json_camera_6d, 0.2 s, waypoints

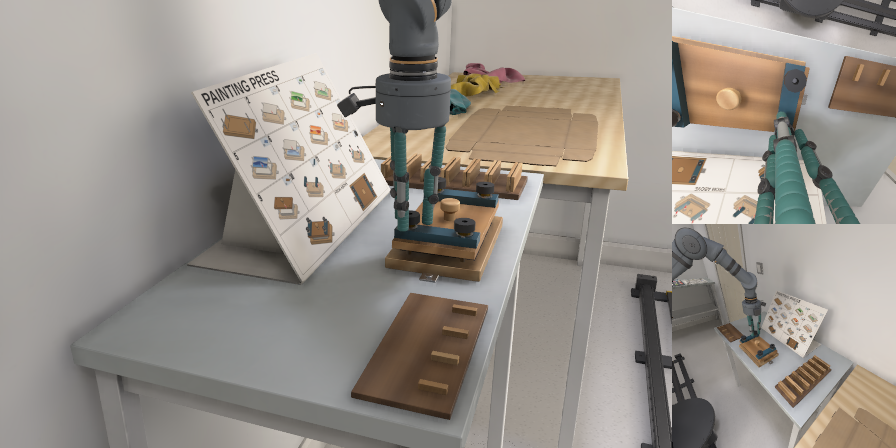R 108 -13 924, 2 93 38, 50 31 -80, 34. Base. Camera 416, -2 -93 -37
{"arm": {"position": [0.108, -0.013, 0.924], "rotation": [0.863, -0.210, 0.459, 0.504, 0.314, -0.804], "gripper": 0.034}, "base": [0.000, 0.000, 0.000]}

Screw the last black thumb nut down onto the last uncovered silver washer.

{"arm": {"position": [0.108, -0.013, 0.924], "rotation": [0.501, -0.333, 0.799, 0.866, 0.173, -0.470], "gripper": 0.034}, "base": [0.000, 0.000, 0.000]}
